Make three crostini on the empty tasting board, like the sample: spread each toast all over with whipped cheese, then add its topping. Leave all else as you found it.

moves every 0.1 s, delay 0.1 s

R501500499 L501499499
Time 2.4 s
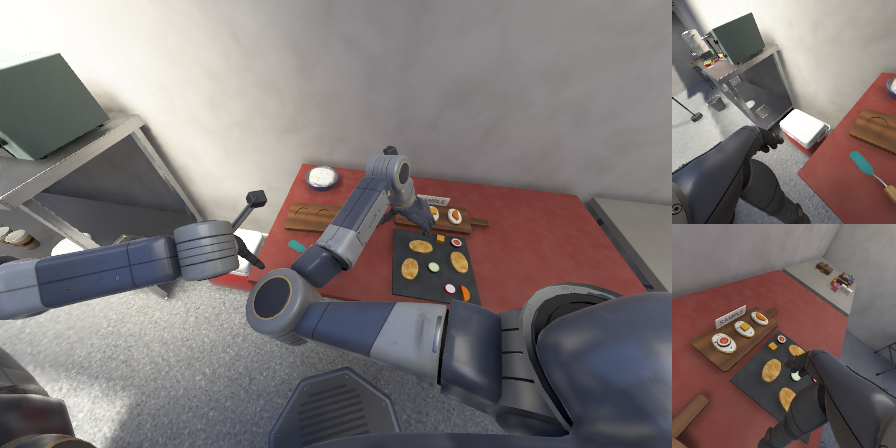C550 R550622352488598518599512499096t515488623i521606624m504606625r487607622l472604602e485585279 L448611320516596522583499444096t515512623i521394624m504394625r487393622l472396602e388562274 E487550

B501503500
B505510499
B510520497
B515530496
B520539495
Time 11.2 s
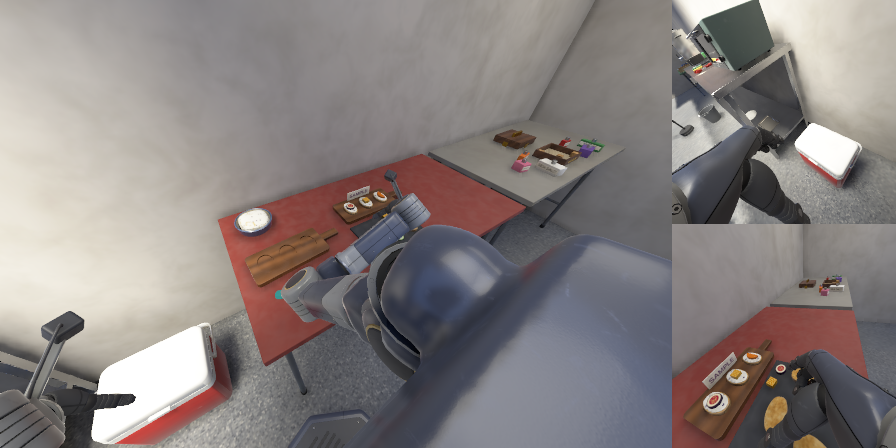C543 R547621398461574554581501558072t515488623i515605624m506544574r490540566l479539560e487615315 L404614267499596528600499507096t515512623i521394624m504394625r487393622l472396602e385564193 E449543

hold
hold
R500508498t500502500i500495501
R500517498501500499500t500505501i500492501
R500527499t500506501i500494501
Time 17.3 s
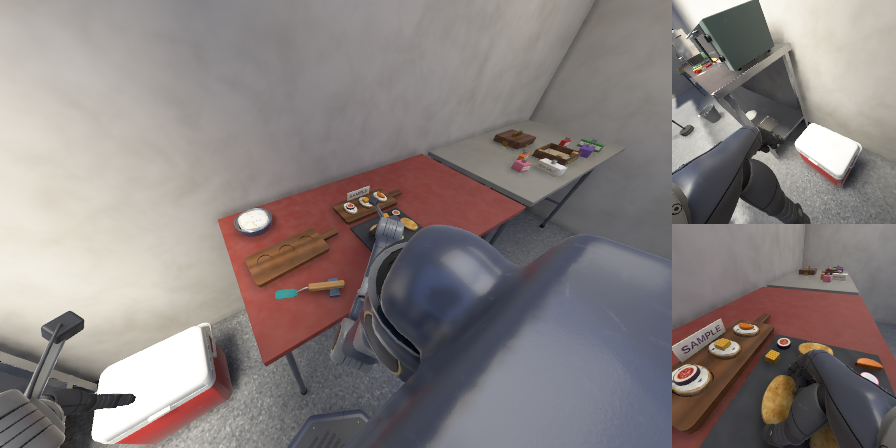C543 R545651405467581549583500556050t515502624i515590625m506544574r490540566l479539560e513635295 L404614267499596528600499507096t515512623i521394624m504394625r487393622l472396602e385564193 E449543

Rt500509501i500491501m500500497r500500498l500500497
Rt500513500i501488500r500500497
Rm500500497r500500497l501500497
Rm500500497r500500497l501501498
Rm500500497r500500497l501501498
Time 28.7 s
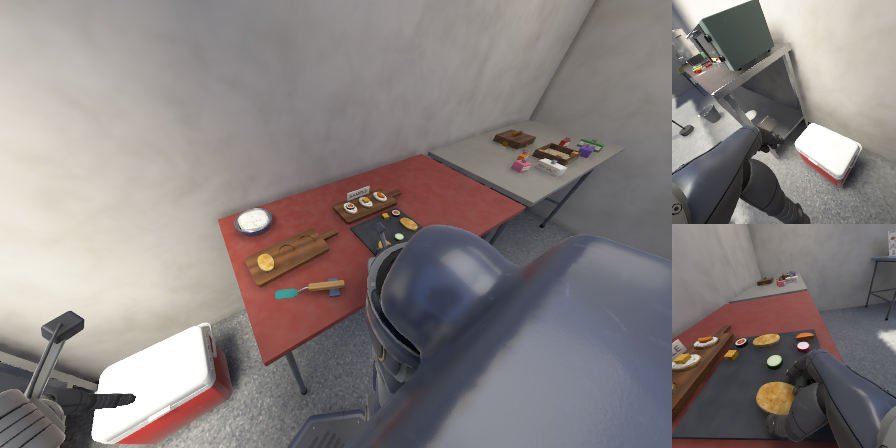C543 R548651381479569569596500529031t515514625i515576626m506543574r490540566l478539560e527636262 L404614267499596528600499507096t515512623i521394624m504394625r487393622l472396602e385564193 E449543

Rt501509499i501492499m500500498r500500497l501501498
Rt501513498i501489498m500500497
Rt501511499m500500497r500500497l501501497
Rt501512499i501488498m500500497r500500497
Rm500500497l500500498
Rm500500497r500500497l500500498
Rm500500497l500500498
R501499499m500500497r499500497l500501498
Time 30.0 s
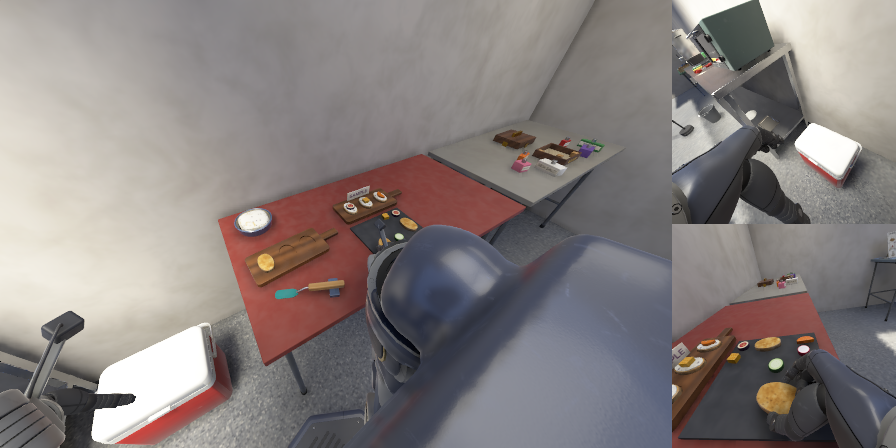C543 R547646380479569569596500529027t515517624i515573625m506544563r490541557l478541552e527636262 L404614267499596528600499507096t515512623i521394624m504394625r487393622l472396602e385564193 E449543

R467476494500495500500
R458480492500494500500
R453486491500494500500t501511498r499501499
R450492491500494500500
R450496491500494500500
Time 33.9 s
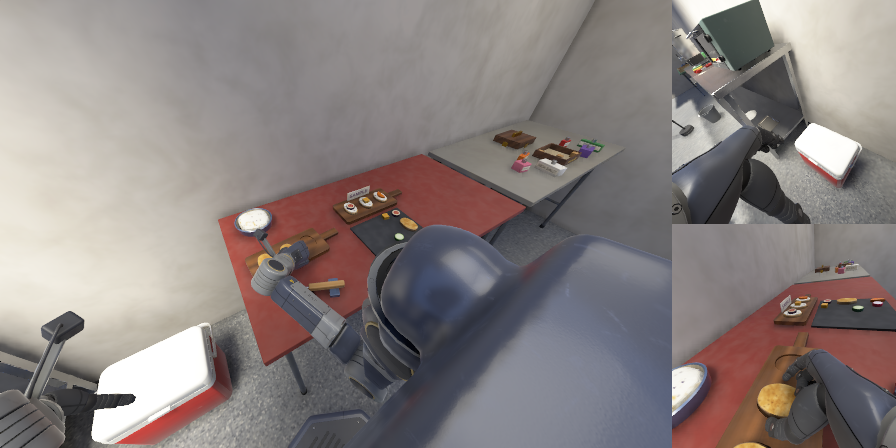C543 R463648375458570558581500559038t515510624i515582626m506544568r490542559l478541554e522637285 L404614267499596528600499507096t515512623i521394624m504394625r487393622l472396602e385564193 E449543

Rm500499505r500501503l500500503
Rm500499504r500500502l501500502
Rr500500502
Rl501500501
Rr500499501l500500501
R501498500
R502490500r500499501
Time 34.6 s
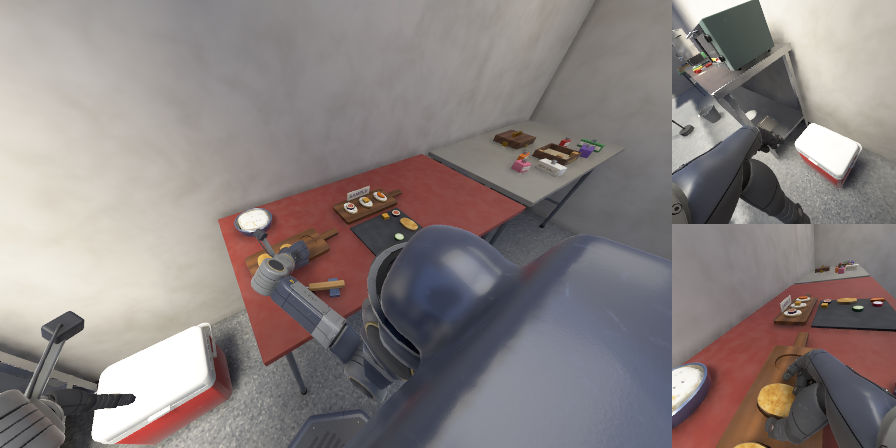C543 R463648375458570558581500559038t515510624i515583626m506544574r490541565l479540559e522637285 L404614267499596528600499507096t515512623i521394624m504394625r487393622l472396602e385564193 E449543

R505482501501500501500l501499501
R519479504504500503500
R535479507507500505500
R546482509507500505500
R551487510505500504500t500499500i500501500
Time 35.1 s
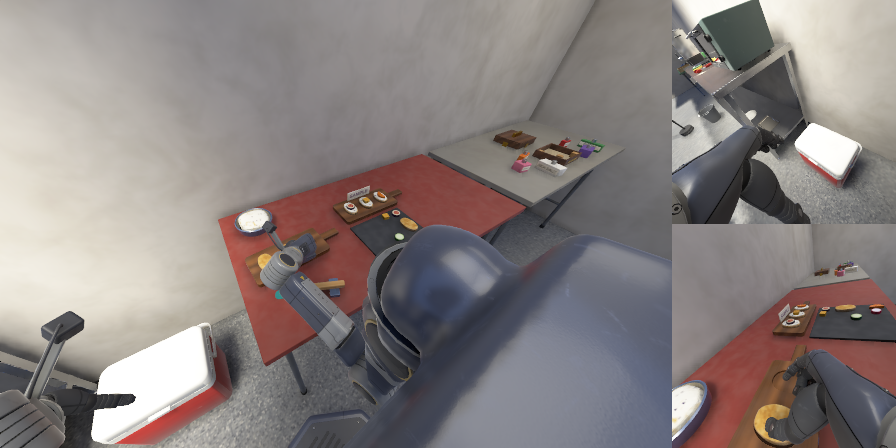C543 R471639377455565562581500559038t515510624i515583626m506544574r490540566l479539560e525638281 L404614267499596528600499507096t515512623i521394624m504394625r487393622l472396602e385564193 E449543

R552492511504500502500
R552496512503500501500i500501500
R553498512
R553499512
R553500512
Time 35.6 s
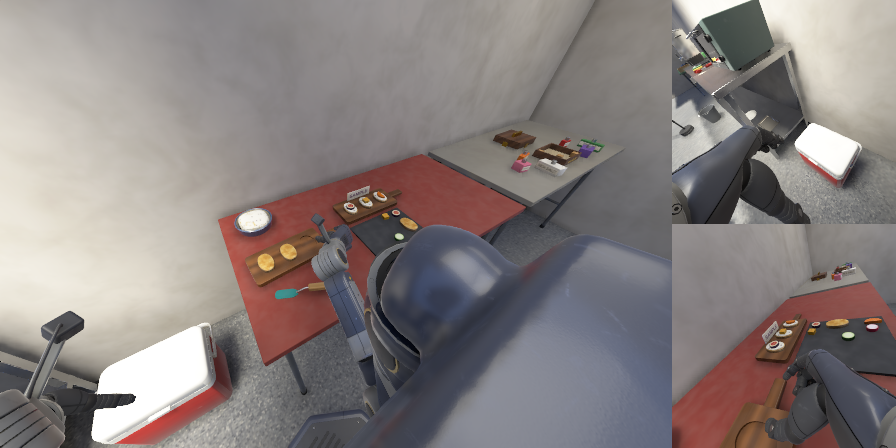C543 R499635384452559565580500560039t515509624i515584626m506544574r490540566l479539560e530637268 L404614267499596528600499507096t515512623i521394624m504394625r487393622l472396602e385564193 E449543

R553499512
R552499512
R552500512
R552500511500500501500
R552500511
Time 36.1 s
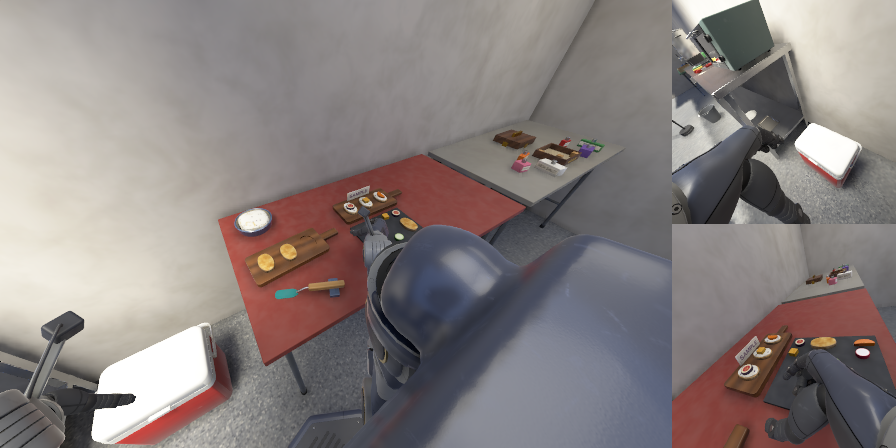C543 R528635391452559565581500559039t515509624i515584626m506544574r490540566l479539560e526638270 L404614267499596528600499507096t515512623i521394624m504394625r487393622l472396602e385564193 E449543

R552500512501500500500
R552500512
R552502511
R552504511499500499500
R550507511498500498500
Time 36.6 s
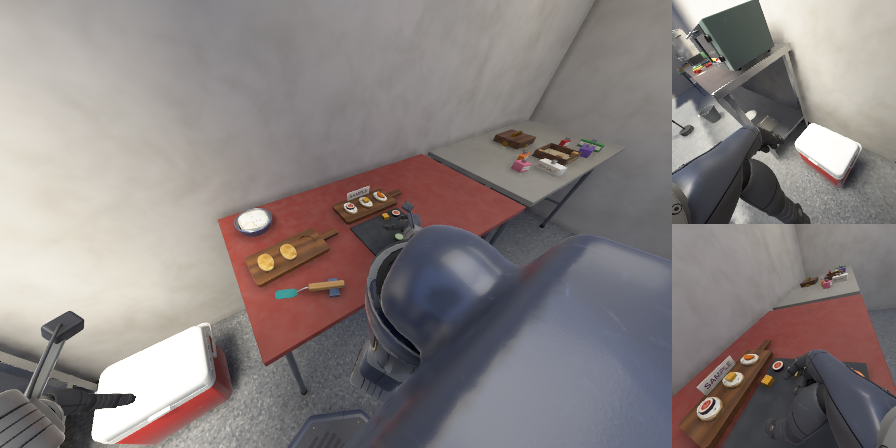C543 R557635398451557566580500559039t515509624i515584626m506544574r490540566l479539560e524638286 L404614267499596528600499507096t515512623i521394624m504394625r487393622l472396602e385564193 E449543

R547509511498500498500
R536509508498500498500
R523508505498500498500
R511505501
hold
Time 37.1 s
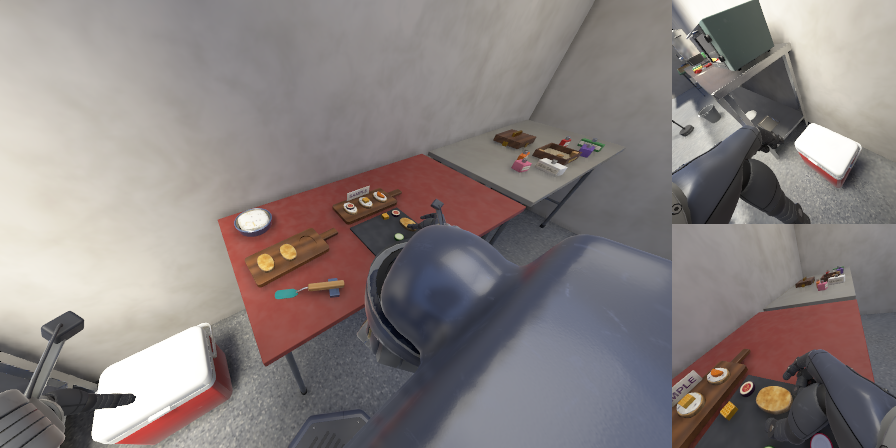C543 R578640403452561563580500560039t515509624i515584626m506544574r490540566l479539560e530634302 L404613267499596528600499507096t515512623i521394624m504394625r487393622l472396602e385564193 E449543

hold
R500499499
hold
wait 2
R499499499
hold
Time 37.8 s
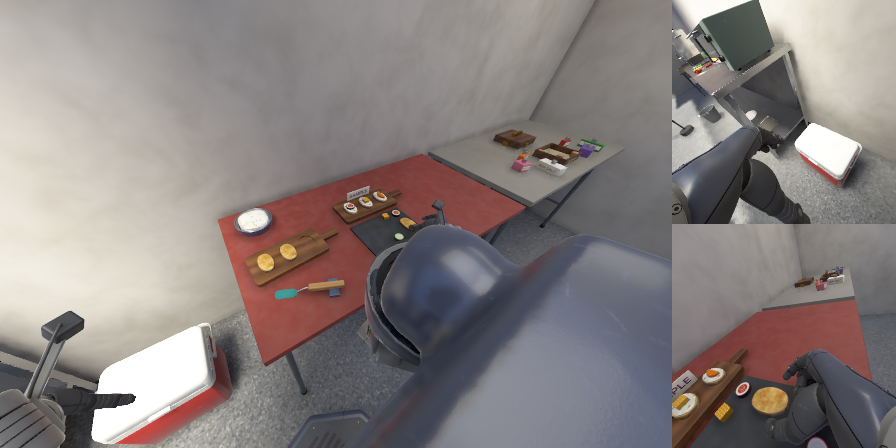C543 R579641403453562563580500560039t515509624i515584626m506544574r490540566l479539560e530634302 L404614267499596528600499507096t515512623i521394624m504394625r487393622l472396602e385564193 E449543

hold
hold
R498503504499500499500
R495507511497500498500
R492510517495500497500
R490513519495500496500
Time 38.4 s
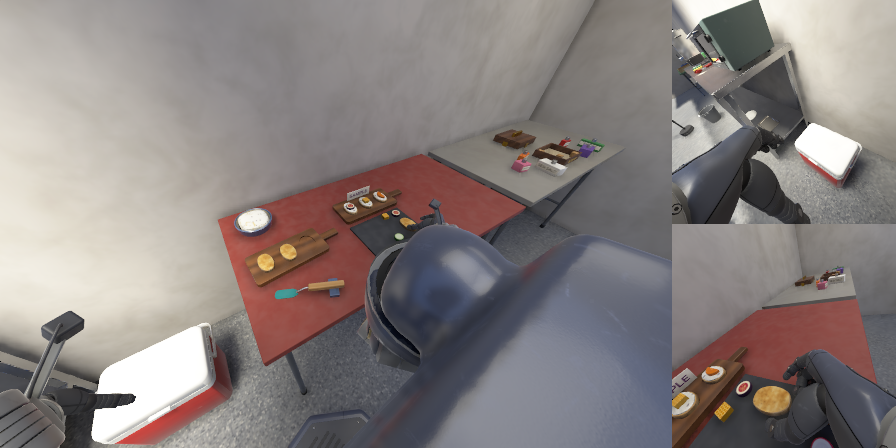C543 R578642406454564562580500560039t515509624i515584626m506544574r490540566l479539560e530633303 L404614267499596528600499507096t515512623i521394624m504394625r487393622l472396602e385564193 E449543

R493512514497500497500
R496511507498500498500
R499509502499501499500
R500507500
R500504499
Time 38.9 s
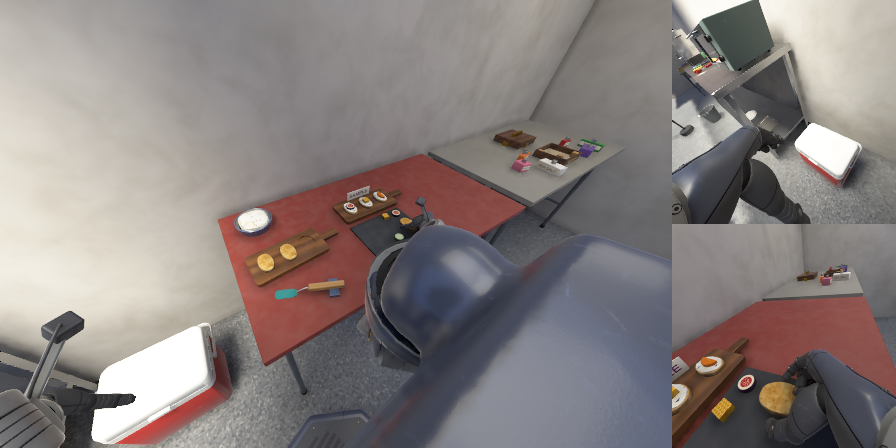C543 R575650412457569558580500560039t515509624i515584626m506544574r490540566l479539560e529632306 L404614267499596528600499507096t515512623i521394624m504394625r487393622l472396602e385564193 E449543

hold
hold
Rt500504500i500496500
Rt500505500
Ri500495500
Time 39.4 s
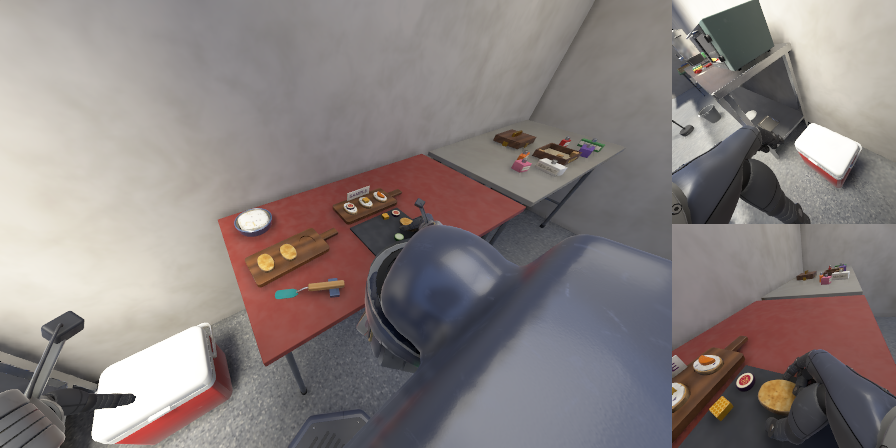C543 R575651412457569558580500560037t515511624i515582626m506544574r490540566l479539560e529632306 L404614267499596528600499507096t515512623i521394624m504394625r487393622l472396602e385564193 E449543

Rt500504500i500495500
Rt500504500i500495500
Rt500504500i500495500
Rt501500500i500498500
Rt501505500i501494499m500500499r500500499l500501499
Rt501510499i501490498m500500497r500500497l500500497
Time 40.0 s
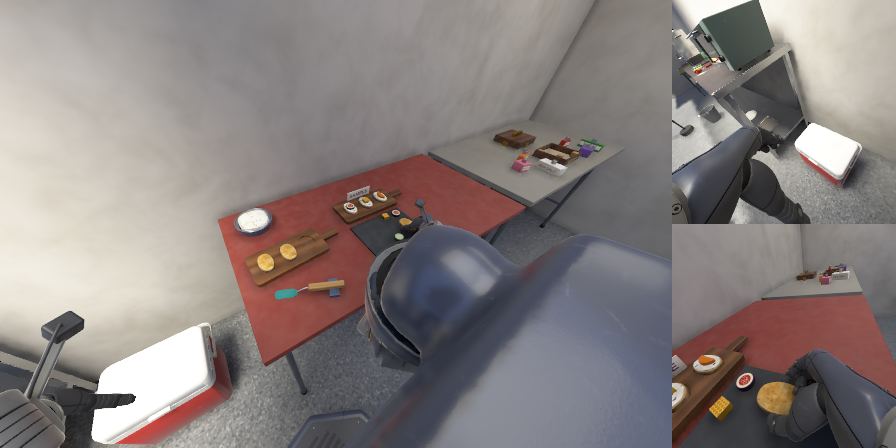C543 R575651412457569558580500559030t515515624i515576626m506544574r490540566l479539560e529632306 L404614267499596528600499507096t515512623i521394624m504394625r487393622l472396602e385564193 E449543

Rt501512498i501489498l501500497
Rt501513498i501488498m500500497r500500497l501500497
Rt500512498m500500497r500500497l501501497
Rm500500497r500500497
Rm500500497r500500497l500500498
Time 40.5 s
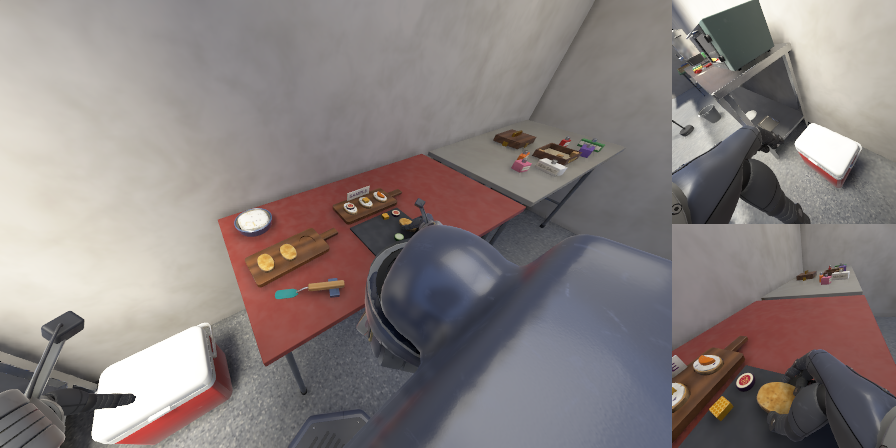C543 R575651412457569558580500560027t515517624i515574625m506544570r490540562l479539556e529632306 L404614267499596528600499507096t515512623i521394624m504394625r487393622l472396602e385564193 E449543

Rm500500497r500501497l500500498
hold
R501496499m500500497r500501498l500501498
R500491499
R496484497
R490479495m500501498r500501499l500501499
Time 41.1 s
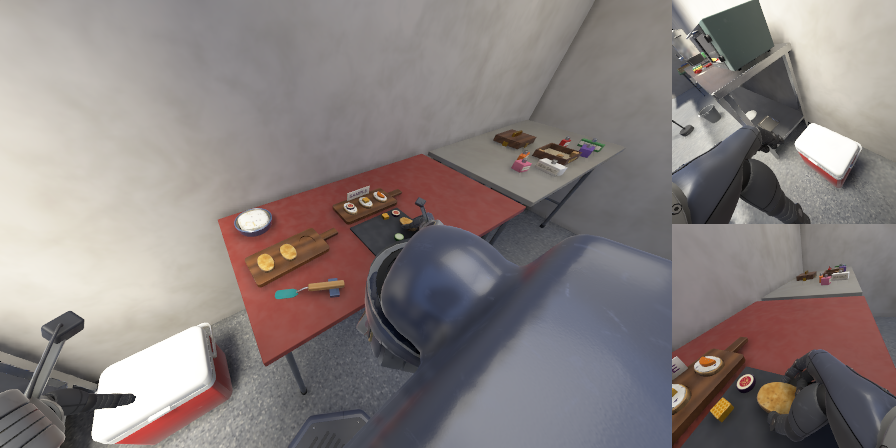C543 R575649412457569558580500559026t515518624i515574625m506544564r490541557l478541552e529632306 L404614267499596528600499507096t515512623i521394624m504394625r487393622l472396602e385564193 E449543

R477477491
R465476486
R456480482r499502499
R452486481
R451492480
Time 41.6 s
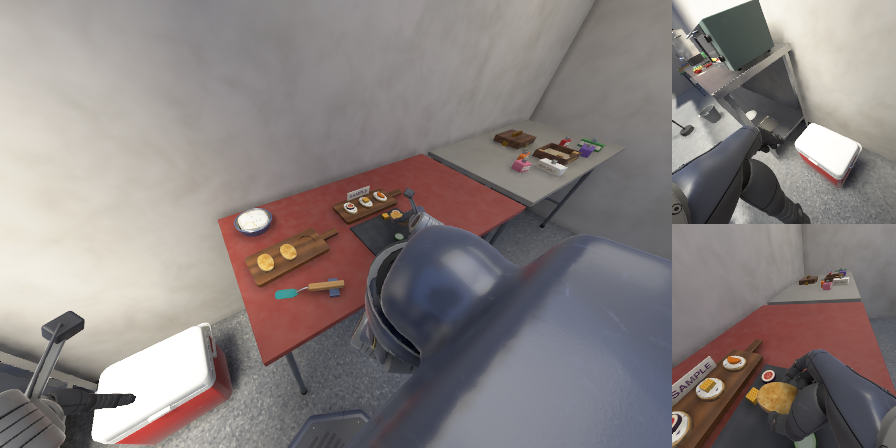C543 R563638407458569558581500559027t515518624i515574625m506545562r490542556l478542551e525635299 L404614267499596528600499507096t515512623i521394624m504394625r487393622l472396602e385564193 E449543

R450496480500500501500
R450498480
R450499481500500500500
R450500481
R450500480
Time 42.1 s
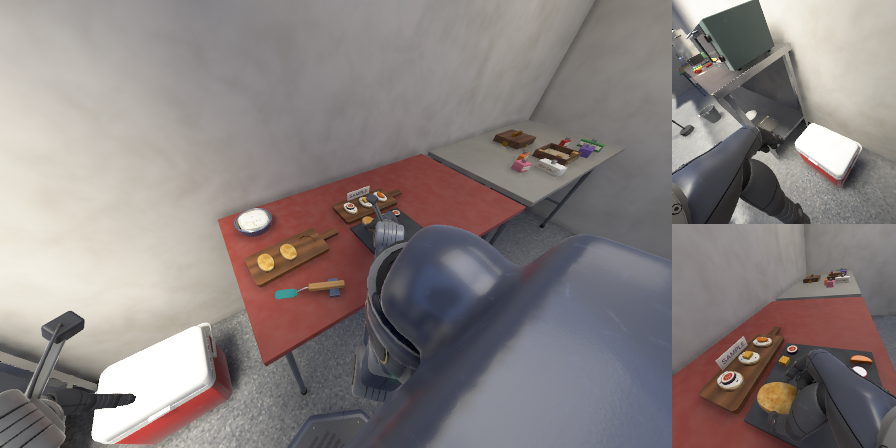C543 R532635396458570558581500559027t515518624i515574625m506545562r490543556l478542551e523638281 L404614267499596528600499507096t515512623i521394624m504394625r487393622l472396602e385564193 E449543

R450500480500501501500
R450501481
R450503481
R451505481
R455507482
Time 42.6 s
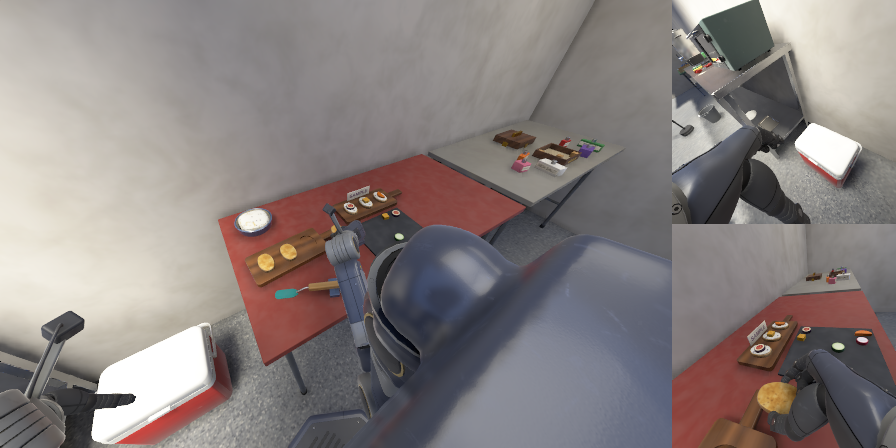C543 R507636386458569559582500558027t515518624i515574625m506545562r490543556l478542551e527638274 L404614267499596528600499507096t515512623i521394624m504394625r487393622l472396602e385564193 E449543

R461510484
R471509489
R481508493
R491504496
hold
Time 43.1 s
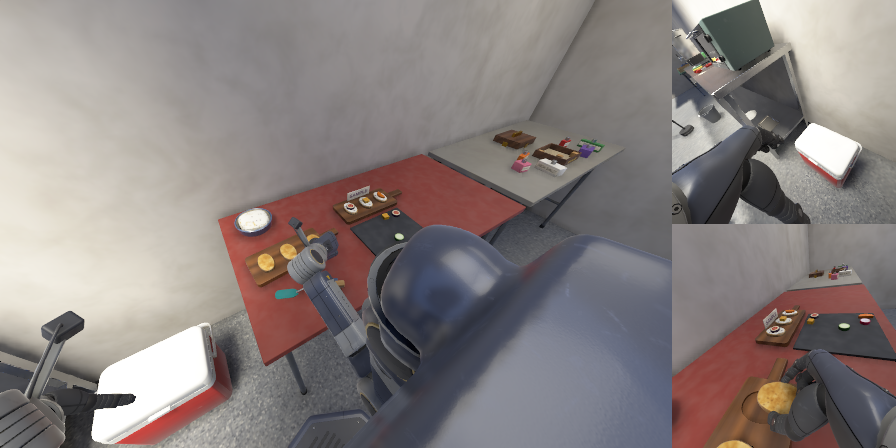C543 R485641378458569559582500558027t515518624i515574625m506545562r490543556l478542551e528638275 L404614267499596528600499507096t515512623i521394624m504394625r487393622l472396602e385564193 E449543

hold
hold
hold
R502500500
hold
hold
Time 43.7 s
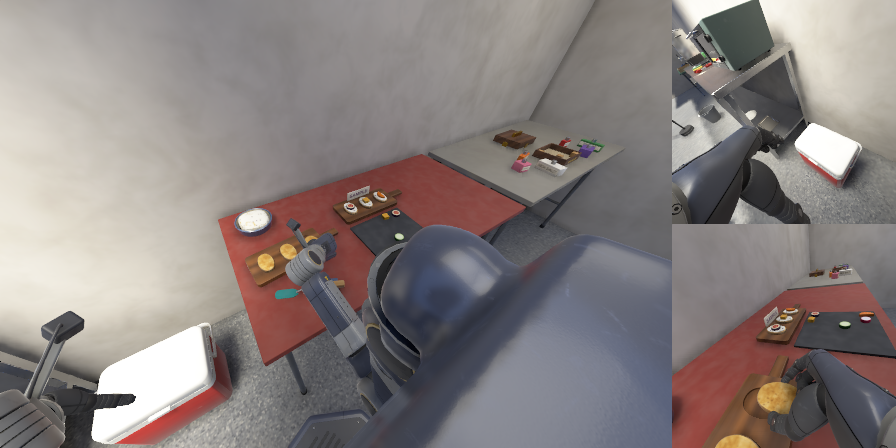C543 R484641378458569559581500558027t515518624i515574625m506545562r490543556l478542551e528638275 L404614267499596528600499507096t515512623i521394624m504394625r487393622l472396602e385564193 E449543

hold
R496503507
R490506515
R487509519
R488510519
R493510512
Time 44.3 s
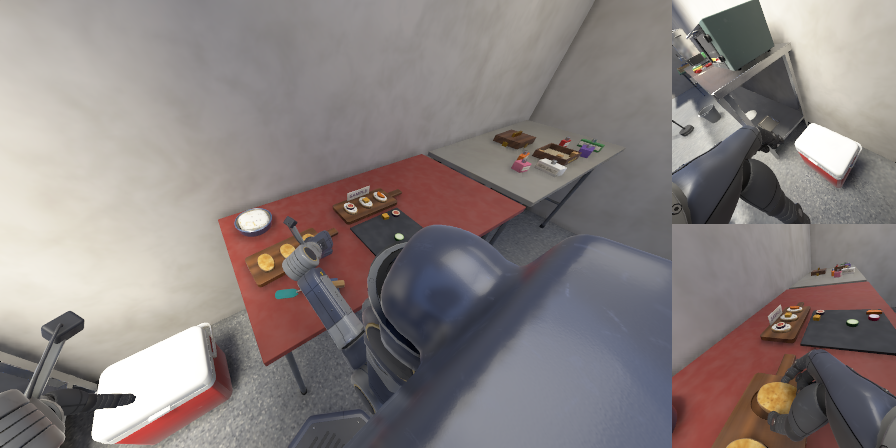C543 R481644383458569559581500558027t515518624i515574625m506545562r490543556l478542551e525638279 L404614267499596528600499507096t515512623i521394624m504394625r487393622l472396602e385564193 E449543

R498509504t501508499i501491499
R501505500t500503500i500497500
R501501499t500499500i500501500
Rt500498500i500502500
Rt500497500i500503500
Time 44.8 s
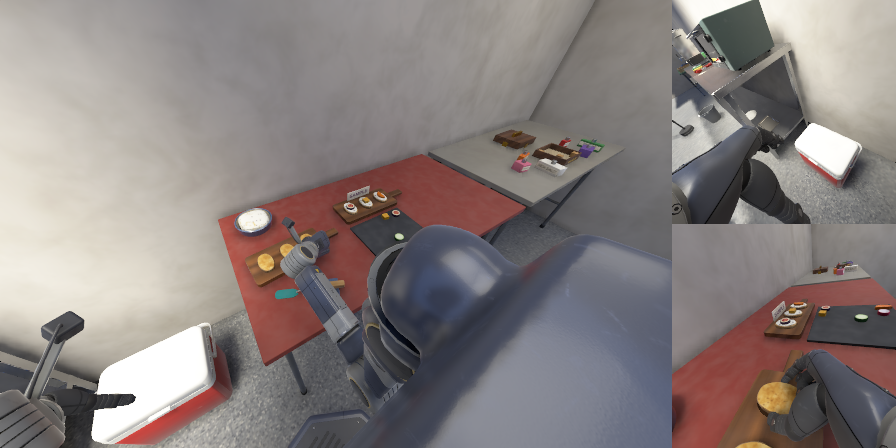C543 R479648387458569559582500558028t515517624i515575626m506545562r490543556l478542551e523638281 L404614267499596528600499507096t515512623i521394624m504394625r487393622l472396602e385564193 E449543

Rt500496500i500504500
Rt500495500i500506500m500499505r500498504l500499504
Rm500499506r500499503l500499503
Rm500500507r500498506l501498506
Rm500500506r500500504l501499503
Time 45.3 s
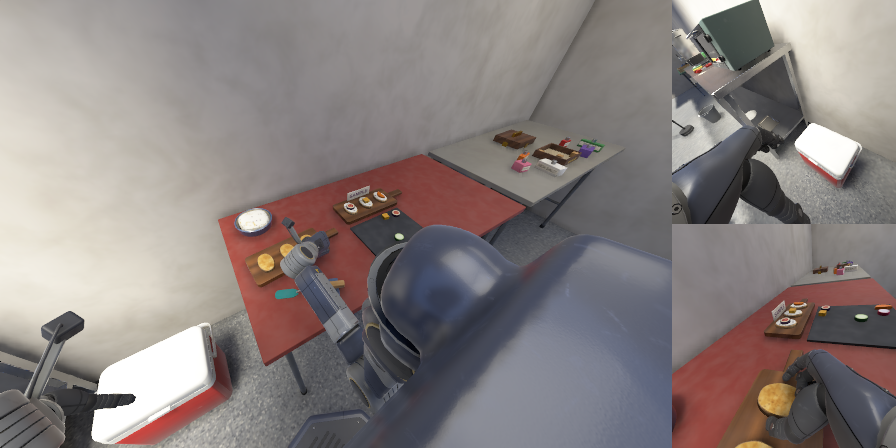C543 R479648387458569559581500558037t515511624i515582626m506544565r490542558l478541553e523638281 L404614267499596528600499507096t515512623i521394624m504394625r487393622l472396602e385564193 E449543

R500498500m500500505r500500504l500500503
R501492500r500500502l500500502
R501485499m500500502r500500502
R501481499500500499500r500500502l501500501
R500482500l501500501
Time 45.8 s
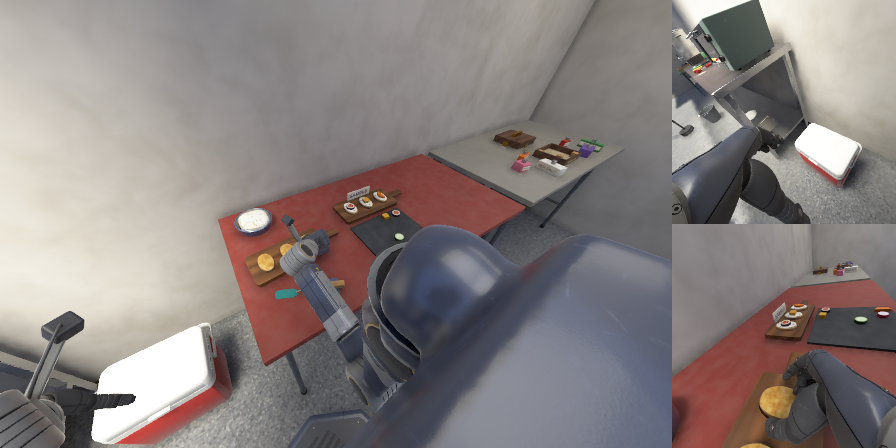C543 R479645387458569559581500558039t515510624i515583625m506544574r490541564l478539558e522638282 L404614267499596528600499507096t515512623i521394624m504394625r487393622l472396602e385564193 E449543

R500489500r500499501
hold
hold
R501500499
hold
hold
